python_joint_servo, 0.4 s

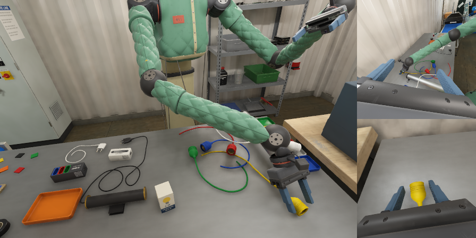R joints 60 9 -74 53 -153 49 53, 1075 31 38, 67 6 -74, 8 -100 0, 62. L joints 26 40 -2 114 99 -75 121, 737 292 447, 32 -89 -33, -91 -19 -38, 110. Torso joints 864. Camera 1271 -373 571, -81 20 -54, 29 95 -8
right.servo_j([1.048, 0.155, -1.293, 0.925, -2.673, 0.860, 0.922])
right.gripper.move(0.062)
left.servo_j([0.456, 0.707, -0.031, 1.986, 1.731, -1.306, 2.107])
left.gripper.move(0.110)
torso.move(0.864)

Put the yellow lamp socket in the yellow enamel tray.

right.servo_j([1.041, 0.144, -1.295, 0.896, -2.675, 0.836, 0.918])
left.servo_j([0.455, 0.707, -0.031, 1.987, 1.731, -1.306, 2.108])
